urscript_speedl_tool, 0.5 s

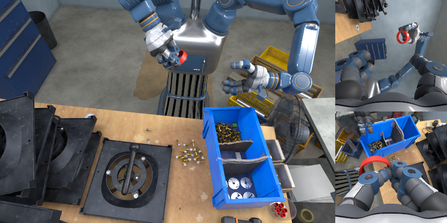R 16 451 497, 52 76 -38, -44 -14 -89, 0, tips 0 -8 115, 15 7 119, -16 7 119. L 223 524 495, -99 -3 13, 3 -100 0, 75, tips 0 50 116, 15 -48 118, -15 -48 118. Camera 879, 0 83 56, 100 0 0

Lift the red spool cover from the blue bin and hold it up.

speedl(in_tool([-0.005, 0.020, -0.048, 0.07, 0.05, -0.25]), a=5) # right
rq_move(255) # right
set_thumb([0.000, -0.004, 0.004]) # right
set_index([0.000, 0.003, 0.001]) # right
set_middle([0.000, 0.007, 0.004]) # right
speedl(in_tool([0.000, 0.037, 0.233, -1.02, 0.00, -0.01]), a=5) # left
rq_move(86) # left
set_thumb([0.000, 0.000, 0.000]) # left
set_index([0.000, 0.000, 0.000]) # left
set_middle([0.000, 0.000, 0.000]) # left
